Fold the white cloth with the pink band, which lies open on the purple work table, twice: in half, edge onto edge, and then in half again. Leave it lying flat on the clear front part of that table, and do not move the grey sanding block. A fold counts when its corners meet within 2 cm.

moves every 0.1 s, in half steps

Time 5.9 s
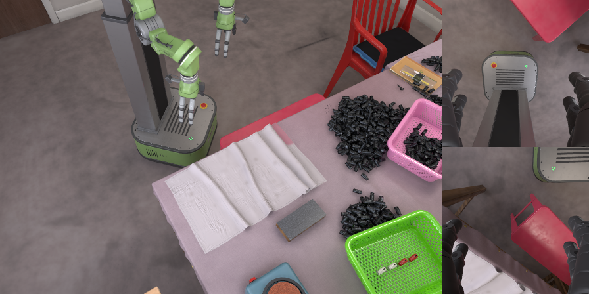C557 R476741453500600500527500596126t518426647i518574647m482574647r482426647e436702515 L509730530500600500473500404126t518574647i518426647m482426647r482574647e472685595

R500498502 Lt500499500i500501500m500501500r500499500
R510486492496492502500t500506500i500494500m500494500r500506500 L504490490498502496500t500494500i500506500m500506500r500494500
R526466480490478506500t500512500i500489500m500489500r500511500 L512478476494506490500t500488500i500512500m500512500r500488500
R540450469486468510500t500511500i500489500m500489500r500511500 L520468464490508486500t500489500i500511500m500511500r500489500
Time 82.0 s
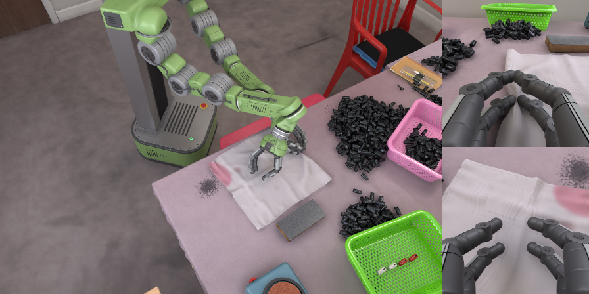C557 R538762392462576448419500559030t518477647i518523647m482523647r482477647e500732467 L577762418553529420416501445000t518503647i518494648m482494648r482510648e506746535

R504522506
R502516504
R506506508
R512504512
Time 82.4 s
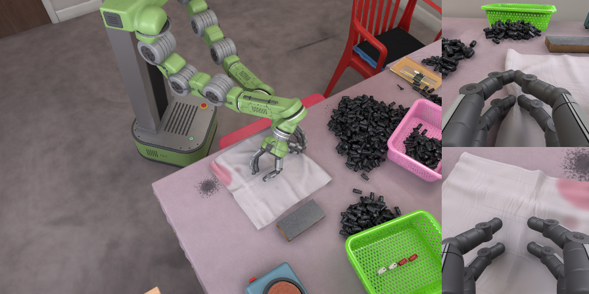C557 R539764392462576448419500559030t518477647i518523647m482523647r482478647e500734467 L577762418553529420416501445000t518503647i518494648m482494648r482510648e506746535

R516504514r500499500
R518504514
R518504516
R516504516
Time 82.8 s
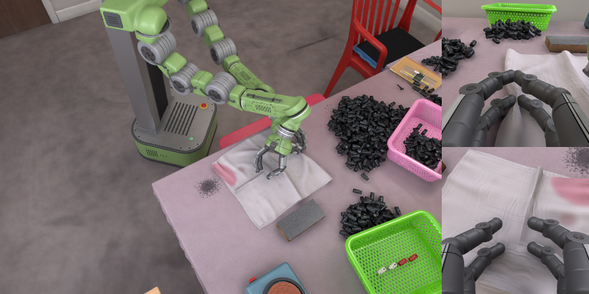C557 R543764395462576448419500559030t518477647i518523647m482523647r482478646e503732468 L577762418553529420416501445000t518503647i518494648m482494648r482510648e506746535

Rr500498501
hold
R500504504
hold
hold
Rm500499500
Rr500497501
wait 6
Rr500496501
hold
hold
hold
hold
Rm500498500
hold
hold
Rr500496500
hold
hold
hold
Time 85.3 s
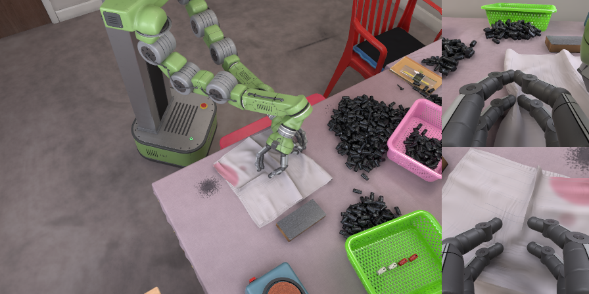C557 R544764395462576448419500559030t518477647i518523647m482523647r482476646e504732468 L577762418553529420416501445000t518503647i518494648m482494648r482510648e506746535

hold
Rm500499499r500498501
Rr500499501
hold
Rm500499500
Rr500499501
hold
hold
Rm500500501r500499501
hold
hold
hold
Rm500501500
Rr500500501
Rr500500501
Rm500501500r500500501
Rr500499500
Rr500500499
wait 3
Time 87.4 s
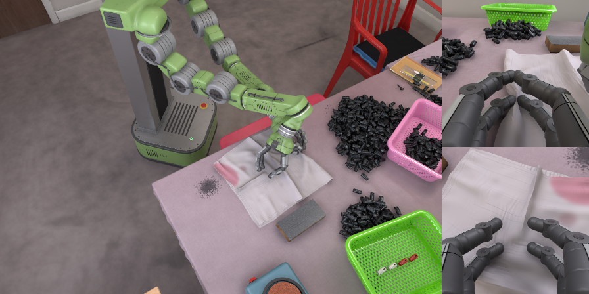C557 R544764395462576448419500559030t518477647i518523647m482523646r482476646e504732468 L577762418553529420416501445000t518503647i518494648m482494648r482510648e506746535

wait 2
Rm500501501
R498502502r500501501
R498496502
R496488502
R488472496m500501500
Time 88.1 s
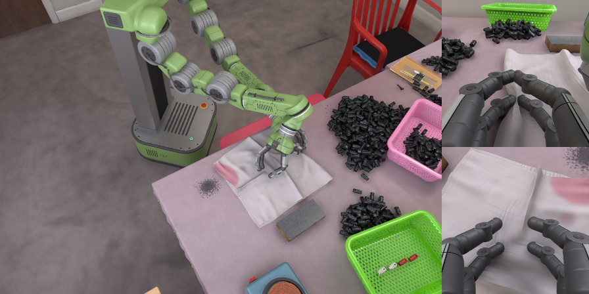C557 R544764395462576448419500559030t518477647i518523647m482523647r482477647e504731468 L577762418553529420416501445000t518503647i518494648m482494648r482510648e506746535

R480458490m500500499
R468458478500506498500
R454468469502514498500
R439482459502522498500r500500499
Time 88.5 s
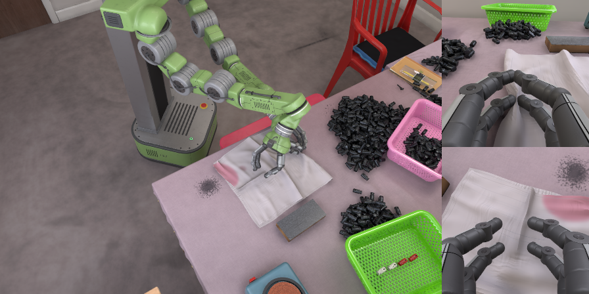C557 R538756391461577450422500562030t518477647i518523647m482523646r482477647e501727465 L577762418553529420416501445000t518503647i518494648m482494648r482510648e506746535

R433494455504526498500
R431500453504528496500e485492452 Le502494498
R429500451504530496500
R429500451502530496500
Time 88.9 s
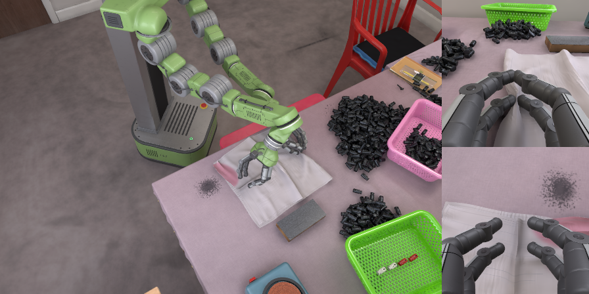C557 R524756381454579461435500576030t518477647i518523647m482523646r482477646e497724457 L577762418553529420416501445000t518503647i518494648m482494648r482510648e506746535

R433498455502528496500
R454498473502518498500
R480496490500508498500
hold
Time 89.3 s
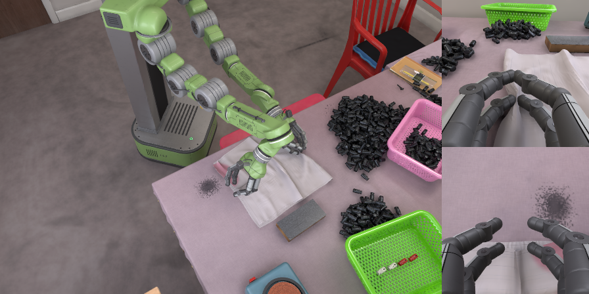C557 R515757375450581469447500585030t518477647i518523647m482523646r482477646e494721450 L577762418553529420416501445000t518503647i518494648m482494648r482510648e506746535

hold
R498498504
hold
hold
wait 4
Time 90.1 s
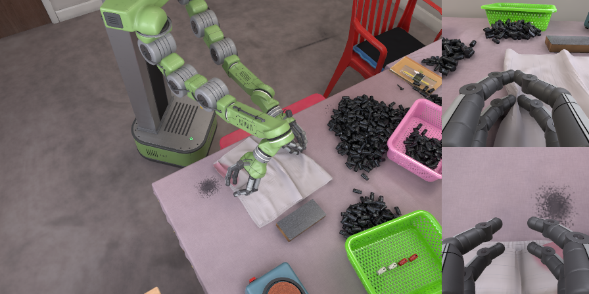C557 R515756375450581468447500585030t518477647i518523647m482523646r482477646e494721450 L577762418553529420416501445000t518503647i518494648m482494648r482510648e506746535

hold
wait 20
R494518504
R490536504
R490540504
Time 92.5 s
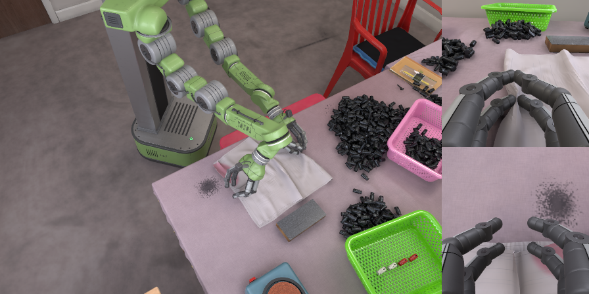C557 R514761375450581468446500584030t518477647i518523647m482523646r482477646e494725451 L577762418553529420416501445000t518503647i518494648m482494648r482510648e506746535

R494526502500500500500
R498516504
R498510504
hold
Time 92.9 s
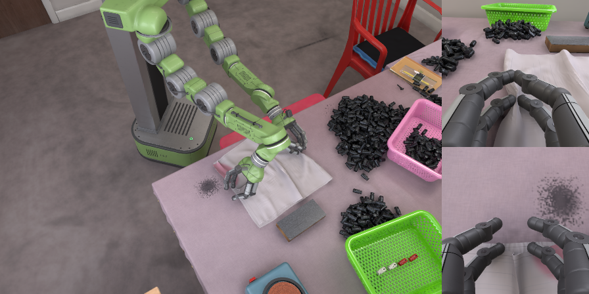C557 R514764375450581468446500584030t518477647i518523647m482523646r482478646e493728451 L577762418553529420416501445000t518503647i518494648m482494648r482510648e506746535

Rm500500501
Rm500500501r500500501
Rt500503500i500498500m500499501r500502501
Rt500504499i500494498m500495499r500505499
Rt500514495i500480493m500481493r500519493
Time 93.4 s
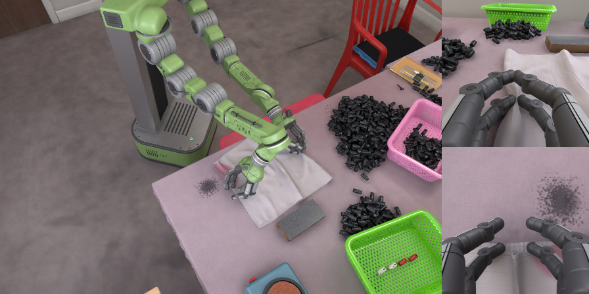C557 R514764375451581468446501584023t518480646i518519646m482521646r482480646e493728451 L577762418553529420416501445000t518503647i518494648m482494648r482510648e506746535

Rt500522490i500468485m500468485r500532485
Rt500497502i500505502m500503502r500496502
Rm500514506r500485506
Rt500489504m500516506r500482506
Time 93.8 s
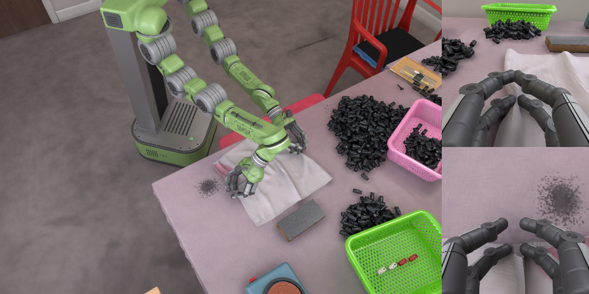C557 R514765375450581468446500584013t518484646i518513644m482513644r482487644e493728451 L577762418553529420416501445000t518503647i518494648m482494648r482510648e506746535

Rm500513504r500485504
Rt500501500i500500501m500504502r500495502
Rt500507498i500491498m500492498r500508498
Rt500516495i500478492m500479492r500523492
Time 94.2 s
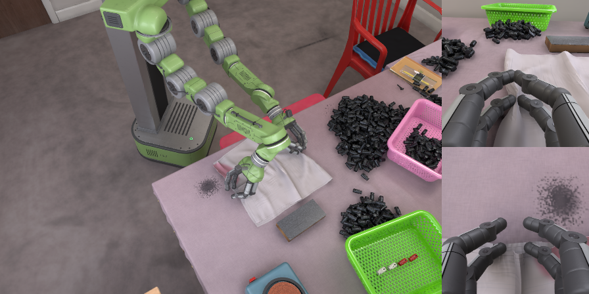C557 R514764375451581468446501584019t518482646i518518646m482519646r482480647e493728451 L577762418553529420416501445000t518503647i518494648m482494648r482510648e506746535

Rt500522489i500469483m500467483r500534483
Rt500494502i500507502m500506502r500495502
Rm500513505r500488505
Rt500493504i500511506m500512506r500489506
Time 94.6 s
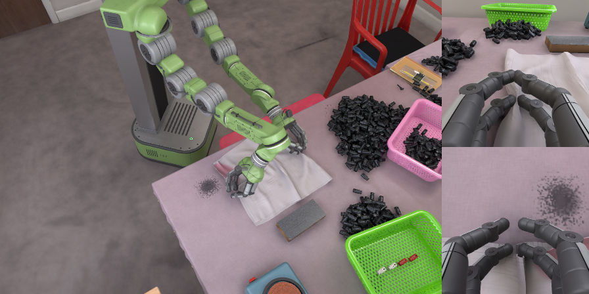C557 R514765375450581468446500584014t518484646i518514645m482513645r482487645e493728451 L577762418553529420416501445000t518503647i518494648m482494648r482510648e506746535

Rm500509504r500490504
Rt500504501i500498501m500500502r500500502
Rt500508497i500488495m500488496r500512496
Rt500519491i500472486m500472486r500528486
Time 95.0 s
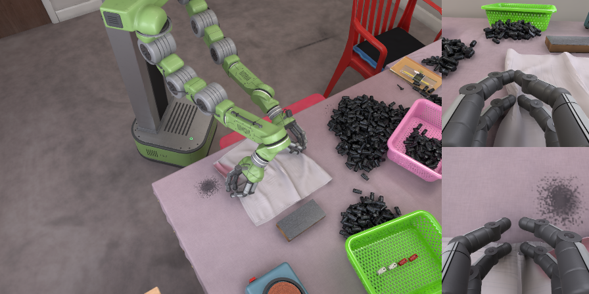C557 R514765375450581468446500584003t518490645i518509644m482510645r482491645e493728451 L577762418553529420416501445000t518503647i518494648m482494648r482510648e506746535

Rt500499500i500501500m500499500r500500501
R498500502i500508504m500506503r500493503
Rt500495502i500506503m500504502r500496502
Rt500506498i500492497m500492497r500507497
